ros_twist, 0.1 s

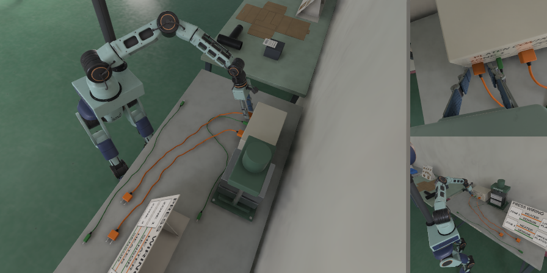R 514 539 73, 39 17 -90, 38 -92 0, 48. Base. Camera 923 -224 1071, -37 40 -84, 66 74 6

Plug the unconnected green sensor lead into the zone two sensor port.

twist: {linear: {x: -0.102, y: -0.065, z: 0.084}, angular: {x: 0.01, y: 0.00, z: 0.36}}
gripper: {position: 0.048}
cmd_vel: {linear: {x: 0.000, y: 0.000}, angular: {z: 0.00}}
